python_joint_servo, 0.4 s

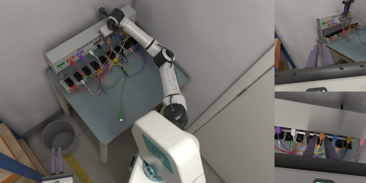R joints 63 65 -37 65 -118 97 19, 516 -611 992, 21 -12 -97, -48 -87 0, 29. L joints 42 57 -69 113 145 -5 91, 497 43 965, 51 -85 -17, -86 -51 -3, 16. Torso joints 375. Base. Camera 185 185 2254, 5 -40 -91, -93 -35 10
right.servo_j([1.100, 1.135, -0.651, 1.136, -2.056, 1.687, 0.327])
right.gripper.move(0.029)
left.servo_j([0.733, 0.990, -1.212, 1.972, 2.531, -0.088, 1.588])
left.gripper.move(0.016)
torso.move(0.375)
base.move(0.000, 0.000, 0.000)

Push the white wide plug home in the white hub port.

right.servo_j([1.140, 1.014, -0.691, 1.218, -2.108, 1.741, 0.496])
